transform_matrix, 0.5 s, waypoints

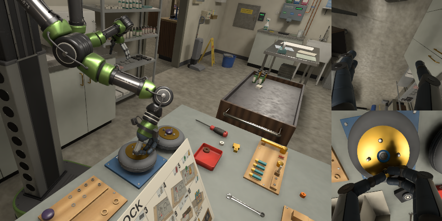R 623 -225 78, 0 0 -100, 39 92 0, 0, tips 0 -10 128, 12 9 131, -12 6 129. L 166 550 193, 4 13 -99, -98 17 -1, 126, tips 0 75 145, 12 -74 147, -12 -74 147. Base. Camera 781 -837 648, -14 85 -50, 97 23 12
right matrix: -0.920 0.391 0.004 0.623 0.391 0.920 0.001 -0.225 -0.004 0.002 -1.000 0.078; gripper: 0.000; thumb: 0.000 -0.010 0.128; index: 0.012 0.009 0.131; middle: -0.012 0.006 0.129
left matrix: -0.169 -0.985 0.036 0.166 -0.976 0.172 0.133 0.550 -0.137 -0.012 -0.990 0.193; gripper: 0.126; thumb: 0.000 0.075 0.145; index: 0.012 -0.074 0.147; middle: -0.012 -0.074 0.147
base: 0.000 0.000 0.000

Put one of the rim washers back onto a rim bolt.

right matrix: -0.920 0.391 0.005 0.623 0.391 0.920 0.001 -0.226 -0.004 0.003 -1.000 0.074; thumb: 0.000 -0.007 0.127; index: 0.012 0.006 0.129
left matrix: -0.169 -0.985 0.037 0.166 -0.976 0.172 0.133 0.550 -0.138 -0.013 -0.990 0.193
